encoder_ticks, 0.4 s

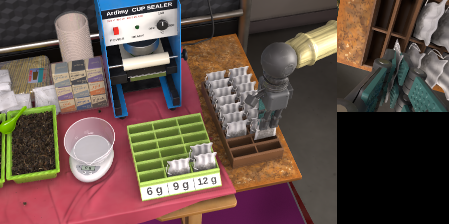R joints 132 75 54 134 99 87 12, 505 -359 108, 1 -1 -100, 68 -73 1, 5. Torso joints 422. Base. Camera 235 639 1274, 34 -58 -74, -87 -48 -2
3546,2901,2657,3569,3177,3037,2183,5,422,0,0,2048

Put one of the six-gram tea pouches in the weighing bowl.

3576,2881,2710,3542,3250,3089,2184,3,421,0,0,2048
